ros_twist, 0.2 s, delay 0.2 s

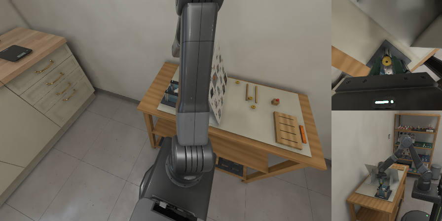R 523 124 123, 0 0 -100, -74 -68 0, 32. Base. Camera -101 26 728, 53 20 -82, 35 -94 0

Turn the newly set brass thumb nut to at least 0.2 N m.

twist: {linear: {x: -0.004, y: 0.000, z: 0.000}, angular: {x: 0.00, y: 0.00, z: 2.04}}
gripper: {position: 0.032}
cmd_vel: {linear: {x: 0.000, y: 0.000}, angular: {z: 0.00}}
